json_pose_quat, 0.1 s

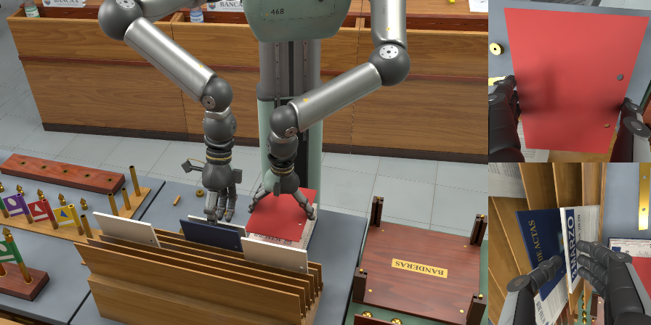R 585 -252 227, 30 -12 -95, -88 35 -33, 22, tips 0 -20 145, 23 18 146, 0 19 146, -23 19 146. L 463 -85 119, -3 -2 -100, 37 93 -3, 126, tips 0 82 141, 23 -80 143, 0 -80 143, -23 -80 143. Base. Camera 1560 -166 1165, -78 -1 -62, 4 100 -6
{"right": {"position": [0.585, -0.252, 0.227], "rotation": [0.095, -0.556, 0.815, -0.135], "gripper": 0.022, "thumb": [0.000, -0.020, 0.145], "index": [0.023, 0.018, 0.146], "middle": [0.000, 0.019, 0.146], "ring": [-0.023, 0.019, 0.146]}, "left": {"position": [0.463, -0.085, 0.119], "rotation": [0.015, -0.189, -0.982, 0.014], "gripper": 0.126, "thumb": [0.000, 0.082, 0.141], "index": [0.023, -0.080, 0.143], "middle": [0.000, -0.080, 0.143], "ring": [-0.023, -0.080, 0.143]}, "base": [0.000, 0.000, 0.000]}

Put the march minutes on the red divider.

{"right": {"position": [0.585, -0.252, 0.225], "gripper": 0.021, "index": [0.023, 0.019, 0.147], "ring": [-0.023, 0.019, 0.147]}, "left": {"position": [0.464, -0.084, 0.117], "rotation": [0.020, -0.189, -0.982, 0.012], "thumb": [0.000, 0.062, 0.148], "index": [0.023, -0.069, 0.148], "middle": [0.000, -0.070, 0.147], "ring": [-0.023, -0.069, 0.147]}}
